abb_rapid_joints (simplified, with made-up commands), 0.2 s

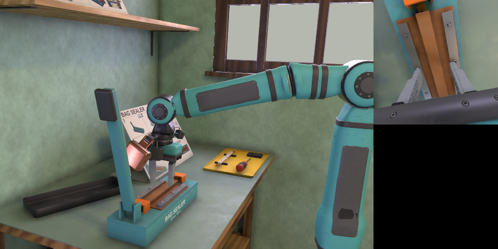R joints -29 -8 113 0 74 -76, 507 246 908, 1 0 -100, -97 -26 -1, 52. Camera -184 1004 1305, 61 -77 -21, -78 -63 3
MoveAbsJ [-29.1,-7.6,113.0,-0.3,74.2,-76.0], v10, fine, tool0;
g_MoveTo 51.6;

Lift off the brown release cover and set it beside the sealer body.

MoveAbsJ [-29.0,-7.1,115.3,-0.3,71.3,-76.0], v150, fine, tool0;
g_MoveTo 32.6;
